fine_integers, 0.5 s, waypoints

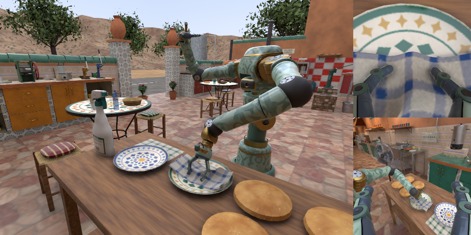R 367 -91 1307, -8 99 -7, 100 8 2, 83, tips 0 -50 96, 0 49 97. L 405 377 820, 42 39 -82, 69 -73 0, 41, tips 0 26 96, 0 -26 97. Camera 509 889 1167, -8 -96 -28, -100 8 0
36735,-9128,130672,-11930,-13117,-11289,8320,0,-4950,9645,0,4899,9687,40530,37682,81982,-26019,-10365,-8198,4087,0,2606,9637,0,-2571,9664

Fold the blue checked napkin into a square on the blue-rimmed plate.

36713,-9196,130656,-11906,-13113,-11327,8320,0,-4950,9645,0,4898,9687,40523,37473,81382,-25960,-10384,-8246,4991,0,3020,9634,0,-2995,9661
